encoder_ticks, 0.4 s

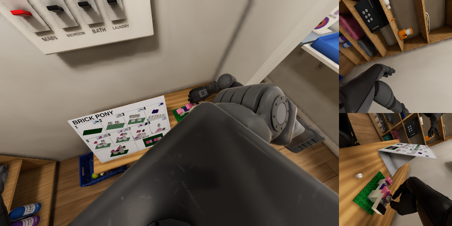R joints -49 37 40 117 90 -62 -101, 219 -425 856, 40 -14 -90, 33 94 0, 0, tips 15 38 124, 16 56 125, 6 44 75, -10 40 66, -22 39 60. L joints 11 37 -9 122 -16 -62 163, 533 356 1129, 97 -21 14, -25 -88 40, 96, tips 15 12 123, 21 -106 124, 4 -106 125, -13 -107 122, -28 -104 102. Torso joints 365. Base. Head -44 62. Camera 37 -45 1438, 34 -33 -88, -69 -72 0
1486,2466,2503,3382,3072,1344,900,0,15,38,124,16,56,125,6,44,75,-10,40,66,-22,39,60,2173,2468,1951,3441,1868,1346,3907,96,15,12,123,21,-106,124,4,-106,125,-13,-107,122,-28,-104,102,365,0,0,2048,1547,2752

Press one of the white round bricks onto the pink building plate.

1483,2445,2510,3369,3107,1335,788,12,15,28,124,15,64,125,6,44,75,-9,40,66,-21,39,60,2173,2468,1951,3442,1868,1346,3907,96,15,12,123,21,-106,124,4,-106,125,-13,-107,122,-28,-104,102,365,0,0,2048,1549,2752
